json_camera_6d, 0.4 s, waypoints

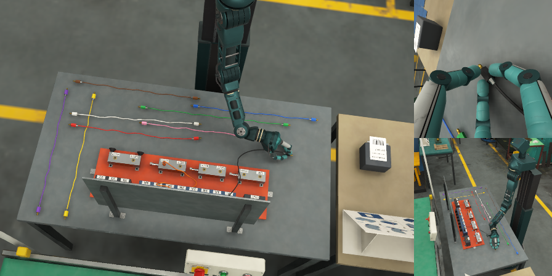R 362 66 2065, 71 47 52, -63 12 76, 16, tips 0 -13 152, 16 9 152, -15 9 153. Base. Camera 1927, 6 -38 -92
{"arm": {"position": [0.362, 0.066, 2.065], "rotation": [-0.301, 0.872, -0.385, -0.633, 0.119, 0.765], "gripper": 0.016, "thumb": [0.000, -0.013, 0.152], "index": [0.016, 0.009, 0.152], "middle": [-0.015, 0.009, 0.153]}, "base": [0.000, 0.000, 0.000]}

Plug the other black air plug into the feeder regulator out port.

{"arm": {"position": [0.362, 0.066, 2.065], "rotation": [-0.301, 0.872, -0.385, -0.633, 0.119, 0.765], "gripper": 0.013, "thumb": [0.000, -0.007, 0.152], "index": [0.017, 0.009, 0.152], "middle": [-0.016, 0.008, 0.152]}, "base": [0.000, 0.000, 0.000]}
